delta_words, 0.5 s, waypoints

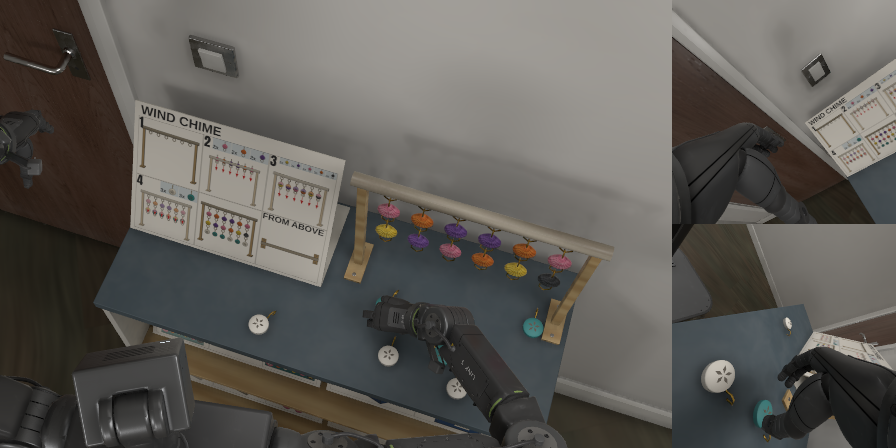R 104 1617 599, 5 92 39, -99 0 14, 43, tips 12 12 105, 20 67 106, 5 67 105, -8 34 56, -18 33 50. L -467 1218 726, 0 100 0, -15 0 -99, 81, tips 13 10 103, 18 -89 104, 3 -90 105, -11 -90 102, -24 -88 86. Base. Camera 2455, 0 90 44, 100 0 0

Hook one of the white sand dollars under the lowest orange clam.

R down 33 near 48 tipnear 31 cw 1 tipleft 5t500500500m500500500l500500500 L right 0 B500500500
